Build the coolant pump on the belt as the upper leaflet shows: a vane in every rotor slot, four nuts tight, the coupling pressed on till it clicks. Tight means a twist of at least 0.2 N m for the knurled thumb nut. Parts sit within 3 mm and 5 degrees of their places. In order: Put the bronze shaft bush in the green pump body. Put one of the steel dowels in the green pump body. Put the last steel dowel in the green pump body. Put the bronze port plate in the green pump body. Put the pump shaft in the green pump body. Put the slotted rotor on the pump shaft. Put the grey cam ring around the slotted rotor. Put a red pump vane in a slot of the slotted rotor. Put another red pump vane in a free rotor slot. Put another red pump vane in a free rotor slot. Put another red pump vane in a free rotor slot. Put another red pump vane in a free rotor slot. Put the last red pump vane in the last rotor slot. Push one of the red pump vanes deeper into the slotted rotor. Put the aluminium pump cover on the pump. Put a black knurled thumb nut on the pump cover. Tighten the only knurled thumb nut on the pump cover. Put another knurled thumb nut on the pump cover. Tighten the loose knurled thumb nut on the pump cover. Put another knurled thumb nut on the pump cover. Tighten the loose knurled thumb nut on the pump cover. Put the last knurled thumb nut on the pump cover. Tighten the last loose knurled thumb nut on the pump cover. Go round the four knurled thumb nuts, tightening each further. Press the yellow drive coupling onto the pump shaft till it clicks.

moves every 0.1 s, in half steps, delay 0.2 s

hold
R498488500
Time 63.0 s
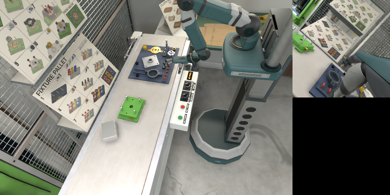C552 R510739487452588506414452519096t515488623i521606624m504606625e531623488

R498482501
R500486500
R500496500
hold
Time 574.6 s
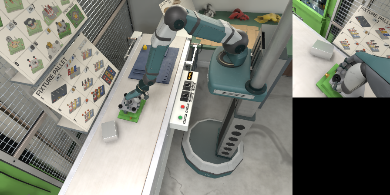C552 R447740417497598479401500512032t515523625i523570626m507570625e515610434

R474482541525476500500
R473494545527474500500
R473498547527474500500
R477500548526474502500
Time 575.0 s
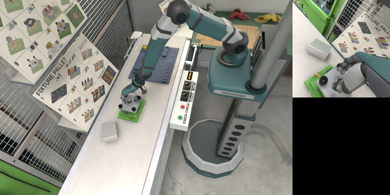C552 R442735425500600494400499497032t515523625i523570626m507570625e516608437

R477500548526474504500
R475500547526474504500
R475504547525474506500
R477518548525476508500
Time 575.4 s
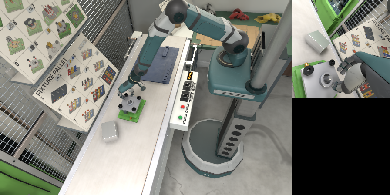C552 R437735435497599513402500478032t515523625i523570626m507570625e515609441

R479534544523478507500
R487546530515486506500
R495550511
R500534502
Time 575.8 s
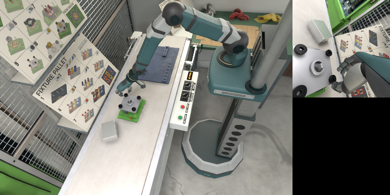C552 R433740444490596526407500464032t515523625i523570626m507570625e512613443

hold
hold
hold
Rt500506500i500494500m500495500
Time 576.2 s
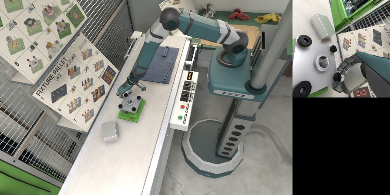C552 R432746444489596527407500464032t515523625i523570626m507570625e509619444

hold
Rt500506500i500494500m500495500
Rt500505500i500494500m500495500
Rt500500499i500498500m500495500
Rm500498500
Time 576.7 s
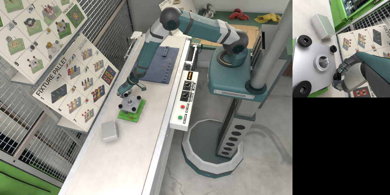C552 R432746444489596527407500464022t515528625i524564626m507565625e509619444

Rt501517495i499491497m499494497
R502500500t503532488i498484494m499488494
Rt505542481i497478491m498482491
Rt506539481m499482491
hold
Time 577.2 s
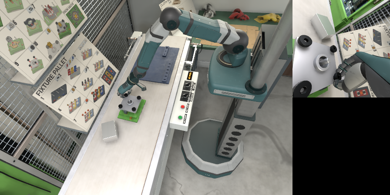C552 R432746444489596527407500464017t514530624i525562625m506563625e509619444

Ri495481492
hold
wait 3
R500500502497506497500
R497498503489516495500
